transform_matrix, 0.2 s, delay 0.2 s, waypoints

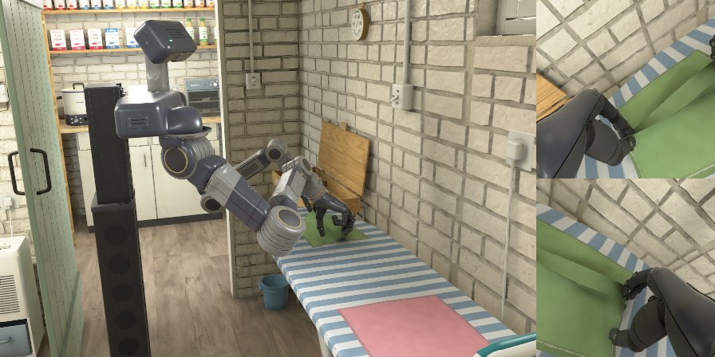R 511 -94 83, 2 2 -100, 100 -2 2, 54, tips 15 13 124, 24 82 125, 6 82 125, -10 40 65, -21 39 59. L 516 103 92, 1 -13 -99, -100 2 -1, 0, tips 14 -33 123, 18 -46 124, 6 -49 122, -10 -43 56, -22 -42 51. Base. Camera -8 -1461 651, 22 94 -26, 97 -24 -3
right matrix: 0.020 1.000 0.016 0.511 1.000 -0.021 0.021 -0.094 0.022 0.016 -1.000 0.083; gripper: 0.054; thumb: 0.015 0.013 0.124; index: 0.024 0.082 0.125; middle: 0.006 0.082 0.125; ring: -0.010 0.040 0.065; little: -0.021 0.039 0.059
left matrix: -0.022 -1.000 0.007 0.516 -0.991 0.021 -0.134 0.103 0.133 -0.010 -0.991 0.092; gripper: 0.000; thumb: 0.014 -0.033 0.123; index: 0.018 -0.046 0.124; middle: 0.006 -0.049 0.122; ring: -0.010 -0.043 0.056; little: -0.022 -0.042 0.051
base: 0.000 0.000 0.000

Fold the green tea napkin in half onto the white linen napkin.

right matrix: 0.021 1.000 0.012 0.516 1.000 -0.021 0.021 -0.094 0.021 0.012 -1.000 0.093; gripper: 0.060; thumb: 0.015 0.009 0.124; index: 0.024 0.084 0.125; middle: 0.006 0.085 0.125; ring: -0.010 0.040 0.066; little: -0.021 0.039 0.060
left matrix: -0.022 -1.000 0.007 0.516 -0.991 0.021 -0.134 0.103 0.133 -0.010 -0.991 0.093; thumb: 0.017 -0.050 0.117; index: 0.019 -0.036 0.119; middle: 0.005 -0.046 0.120; little: -0.021 -0.042 0.051
